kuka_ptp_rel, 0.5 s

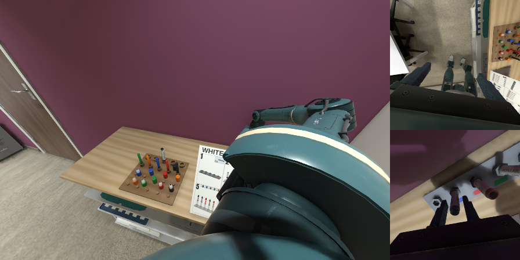R joints 89 105 -121 69 103 -60 44, 176 -715 93, 1 0 -100, -99 -11 -1, 36. L joints 125 38 -97 105 -60 98 -113, 393 140 443, 0 0 -100, 0 -100 0, 110. Torso joints 480. Base. Head -52 36. Camera 83 -69 624, 50 -64 -59, -79 -62 0

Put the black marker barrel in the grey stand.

R: PTP_REL {A1 1.69, A2 3.17, A3 5.77, A4 2.96, A5 -5.06, A6 -6.15, A7 1.74}
L: PTP_REL {A1 -0.12, A2 0.09, A3 -0.08, A4 0.19, A5 -0.13, A6 -0.17, A7 0.04}
SET_torso({t1 1.5})
